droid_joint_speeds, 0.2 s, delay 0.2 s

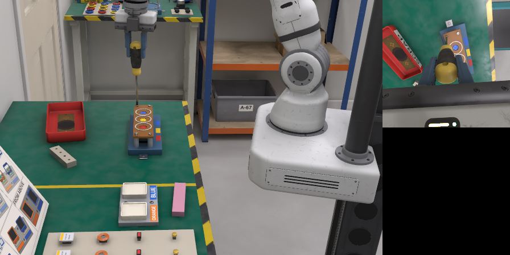R joints 11 18 108 0 54 -105, 535 -96 228, 1 0 -100, -100 -6 -1, 31. Torso joints 500. Base. Camera 135 1241 691, 15 -88 -45, -98 -19 4

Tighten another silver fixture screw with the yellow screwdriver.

[0.00, 0.02, -0.03, -0.01, 0.00, 2.11, 1.00, 0.000, 0.000, 0.000, 0.00]
